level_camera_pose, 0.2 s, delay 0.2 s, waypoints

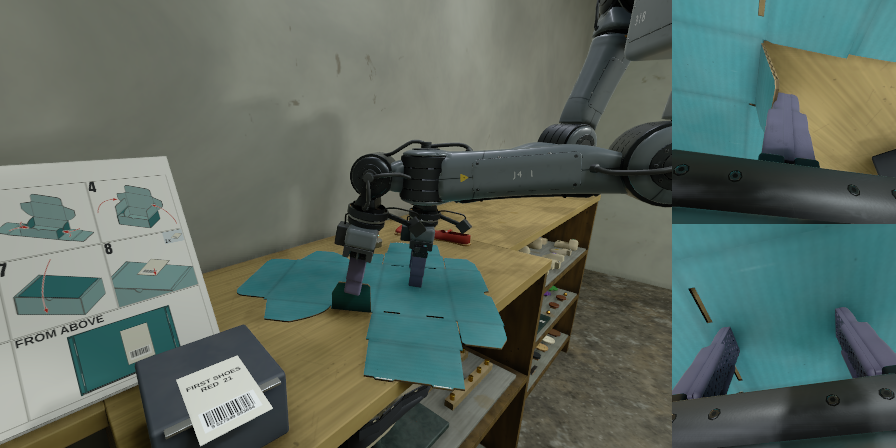R 184 333 737, -9 100 2, -22 0 -98, 90. L 28 280 562, -17 98 4, -21 0 -98, 0. Base. Camera 349, 0 28 96, 100 1 0
R546583434491600502478500402090 L507570390483598504479500402000 B500500500

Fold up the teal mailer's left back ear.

R547586435491600502478500403090 L510576403483598504479501402000
